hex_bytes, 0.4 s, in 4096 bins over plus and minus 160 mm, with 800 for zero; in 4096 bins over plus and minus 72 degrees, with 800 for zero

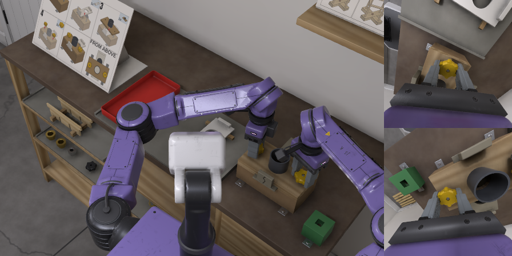R 309 1102 852, 0 100 0, -56 0 83, 40. L 190 1101 954, 0 100 0, 44 0 90, 40. Base. Camera 1199, 1 73 68, 100 -1 0

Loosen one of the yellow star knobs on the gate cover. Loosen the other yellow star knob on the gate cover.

7FB7FD7FF800800800FF78008008008008007FAAE9800800800
